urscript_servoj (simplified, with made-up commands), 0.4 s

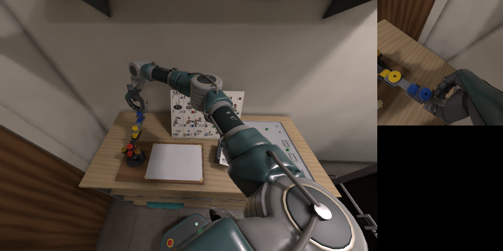R joints 86 18 -88 46 98 -65 -29, 708 -58 216, -12 -17 -98, 57 80 -20, 18, tips 15 29 125, 23 62 125, 7 63 126, -10 41 65, -21 39 59. Torso joints 768. Base. Head -29 50. Camera 122 -40 685, 56 -31 -77, -49 -87 0
servoj([1.4951, 0.3089, -1.5353, 0.8039, 1.7145, -1.1357, -0.5079])
rq_move(208)
set_thumb([0.015, 0.029, 0.125])
set_index([0.023, 0.062, 0.125])
set_middle([0.007, 0.063, 0.126])
set_ring([-0.010, 0.041, 0.065])
set_little([-0.021, 0.039, 0.059])
set_torso([0.768])
set_base([0.000, 0.000, 0.0000])
set_head([-0.5070, 0.8714])

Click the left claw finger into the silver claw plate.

servoj([1.4686, 0.3007, -1.5336, 0.7796, 1.7105, -1.1217, -0.5284])
rq_move(201)
set_thumb([0.015, 0.030, 0.125])
set_index([0.024, 0.066, 0.125])
set_middle([0.007, 0.065, 0.125])
set_little([-0.022, 0.039, 0.059])
set_base([0.000, 0.000, -0.0002])
set_head([-0.5058, 0.8721])
